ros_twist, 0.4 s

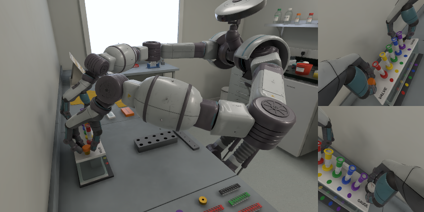R 942 194 148, 0 1 -100, 93 37 1, 32, tips 21 32 152, 34 84 155, 8 84 154. L 864 434 147, 1 1 -100, -99 15 -1, 21, tips 23 -37 153, 34 -77 155, 9 -78 154. Base. Camera 704 1020 544, -15 -90 -40, -99 16 1

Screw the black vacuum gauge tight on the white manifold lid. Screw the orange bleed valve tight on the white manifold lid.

right_twist: {linear: {x: 0.000, y: 0.003, z: -0.001}, angular: {x: 0.00, y: -0.02, z: -1.33}}
right_gripper: {position: 0.017}
right_thumb: {thumb_x: 0.000, thumb_y: 0.000, thumb_z: 0.000}
right_index: {index_x: 0.000, index_y: 0.000, index_z: 0.000}
right_middle: {middle_x: 0.000, middle_y: 0.000, middle_z: 0.000}
left_twist: {linear: {x: 0.001, y: 0.002, z: -0.001}, angular: {x: -0.01, y: -0.01, z: -1.35}}
left_gripper: {position: 0.006}
left_thumb: {thumb_x: 0.000, thumb_y: 0.000, thumb_z: 0.000}
left_index: {index_x: 0.000, index_y: 0.000, index_z: 0.000}
left_middle: {middle_x: 0.000, middle_y: 0.000, middle_z: 0.000}
cmd_vel: {linear: {x: 0.000, y: 0.000}, angular: {z: 0.000}}
